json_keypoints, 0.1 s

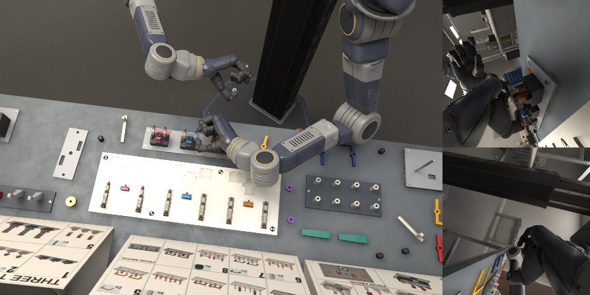R 247 36 93, 1 88 -47, -100 3 4, 19, tips 16 23 107, 17 71 108, 6 44 74, -10 40 66, -21 39 60. L 413 0 47, 48 -76 -45, 86 51 5, 12, tips 16 -28 107, 17 -64 109, 6 -45 63, -10 -43 56, -22 -42 51. Base. Camera 705 274 1006, -30 -19 -93, -60 80 2
{"right": {"points": [245.6, -69.4, 149.9, 266.0, 35.6, 92.2, 227.1, 36.9, 93.9], "thumb": [16.4, 23.2, 106.8], "index": [16.8, 70.5, 107.7], "middle": [6.3, 43.9, 73.9], "ring": [-9.6, 40.1, 65.6], "little": [-21.0, 38.7, 59.8]}, "left": {"points": [355.8, 90.4, 101.0, 426.6, 7.7, 48.0, 399.3, -8.5, 46.4], "thumb": [16.1, -27.8, 107.0], "index": [17.4, -64.4, 108.9], "middle": [6.3, -44.7, 63.0], "ring": [-9.9, -43.2, 56.1], "little": [-21.9, -42.1, 51.1]}, "base": [0.0, 0.0, 0.000]}

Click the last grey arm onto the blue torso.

{"right": {"points": [245.8, -69.4, 150.1, 266.5, 35.5, 92.3, 227.1, 36.8, 94.0], "thumb": [16.0, 23.6, 107.1], "index": [16.6, 70.6, 107.6], "middle": [6.3, 43.9, 73.2], "ring": [-9.7, 40.8, 64.8], "little": [-20.7, 38.8, 59.9]}, "left": {"points": [356.9, 90.3, 103.4, 422.7, 4.6, 50.2, 405.5, -5.6, 49.1], "thumb": [16.9, -35.4, 103.2], "index": [18.8, -54.3, 104.0], "middle": [6.3, -44.8, 63.1], "ring": [-10.1, -42.6, 55.6], "little": [-21.6, -42.1, 51.2]}, "base": [0.1, 0.0, 0.000]}
